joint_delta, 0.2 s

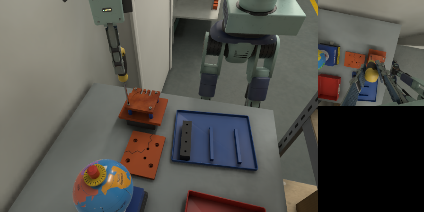R joints 58 44 27 66 -20 73 38, 479 -420 263, 1 -2 -100, -94 -34 -1, 32. Torso joints 397. Base. Camera 902 -241 589, -65 -12 -75, -15 99 -3

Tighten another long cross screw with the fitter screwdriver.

R466494436495547500739491 B500500500
